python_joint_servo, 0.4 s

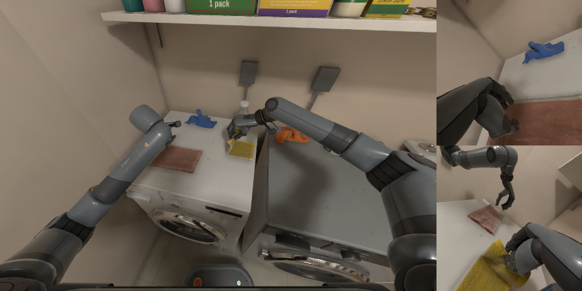R joints 57 54 -52 89 111 -50 -45, 630 -76 942, 6 27 -96, 24 93 27, 0, tips 17 43 121, 25 59 125, 6 59 125, -13 53 121. L joints 25 37 -24 114 16 -96 56, 592 236 945, -1 0 -100, -94 -34 1, 32, tips 16 -23 123, 26 -71 125, 6 -71 124, -15 -71 121. Torso joints 644. Base. Head 0 46. Camera 131 0 1400, 70 0 -72, 0 -100 0
right.servo_j([0.989, 0.939, -0.916, 1.562, 1.929, -0.880, -0.791])
right.gripper.move(0.000)
right.move_thumb(0.017, 0.043, 0.121)
right.move_index(0.025, 0.059, 0.125)
right.move_middle(0.006, 0.059, 0.125)
right.move_ring(-0.013, 0.053, 0.121)
left.servo_j([0.439, 0.647, -0.417, 1.986, 0.287, -1.674, 0.971])
left.gripper.move(0.032)
left.move_thumb(0.016, -0.023, 0.123)
left.move_index(0.026, -0.071, 0.125)
left.move_middle(0.006, -0.071, 0.124)
left.move_ring(-0.015, -0.071, 0.121)
torso.move(0.644)
base.move(0.000, 0.000, 0.000)
head.move(-0.001, 0.801)

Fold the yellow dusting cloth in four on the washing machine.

right.servo_j([0.816, 0.958, -0.763, 1.538, 2.094, -0.873, -1.031])
right.move_thumb(0.021, 0.066, 0.109)
right.move_index(0.023, 0.041, 0.117)
right.move_middle(0.006, 0.048, 0.120)
right.move_ring(-0.013, 0.052, 0.121)
left.gripper.move(0.031)
left.move_thumb(0.017, -0.023, 0.123)
left.move_index(0.025, -0.071, 0.124)
left.move_ring(-0.014, -0.071, 0.121)
